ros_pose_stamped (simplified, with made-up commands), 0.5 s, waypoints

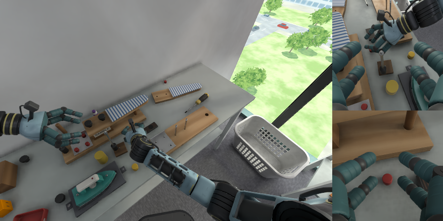R 525 95 856, 78 23 -58, 29 -96 1, 27, tips 19 -22 131, 19 22 131, -19 22 131, -19 -22 131. L 432 249 1055, 15 -83 -53, -98 -17 0, 64, tips 19 40 131, 19 -40 131, -19 -40 131, -19 41 131. Base. Head -8 51. Camera 128 -8 1469, 62 -9 -78, -15 -99 0
right_pose: {position: {x: 0.5254, y: 0.0951, z: 0.8563}, orientation: {x: -0.880, y: -0.132, z: -0.453, w: 0.063}}
right_gripper: {position: 0.0271}
right_thumb: {thumb_x: 0.0186, thumb_y: -0.0217, thumb_z: 0.1313}
right_index: {index_x: 0.0186, index_y: 0.0216, index_z: 0.1311}
right_middle: {middle_x: -0.0186, middle_y: 0.0216, middle_z: 0.1311}
right_ring: {ring_x: -0.0186, ring_y: -0.0220, ring_z: 0.1311}
left_pose: {position: {x: 0.4325, y: 0.2495, z: 1.0549}, orientation: {x: 0.671, y: -0.562, z: 0.370, w: 0.312}}
left_gripper: {position: 0.0644}
left_thumb: {thumb_x: 0.0186, thumb_y: 0.0402, thumb_z: 0.1307}
left_index: {index_x: 0.0186, index_y: -0.0404, index_z: 0.1308}
left_middle: {middle_x: -0.0186, middle_y: -0.0404, middle_z: 0.1308}
left_ring: {ring_x: -0.0186, ring_y: 0.0407, ring_z: 0.1313}
base: {forward: 0.0000, left: 0.0000, turn_left: 0.000}
head: {pan: -0.146, tilt: 0.886}

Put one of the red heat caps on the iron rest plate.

right_pose: {position: {x: 0.5390, y: 0.0990, z: 0.8281}, orientation: {x: -0.880, y: -0.132, z: -0.452, w: 0.063}}
right_gripper: {position: 0.0258}
right_thumb: {thumb_x: 0.0186, thumb_y: -0.0192, thumb_z: 0.1313}
right_index: {index_x: 0.0186, index_y: 0.0192, index_z: 0.1311}
right_middle: {middle_x: -0.0186, middle_y: 0.0192, middle_z: 0.1311}
right_ring: {ring_x: -0.0186, ring_y: -0.0195, ring_z: 0.1311}
left_gripper: {position: 0.0648}
left_thumb: {thumb_x: 0.0186, thumb_y: 0.0405, thumb_z: 0.1306}
left_index: {index_x: 0.0186, index_y: -0.0408, index_z: 0.1307}
left_middle: {middle_x: -0.0186, middle_y: -0.0407, middle_z: 0.1307}
left_ring: {ring_x: -0.0186, ring_y: 0.0403, ring_z: 0.1308}
base: {forward: -0.0003, left: 0.0001, turn_left: 0.000}
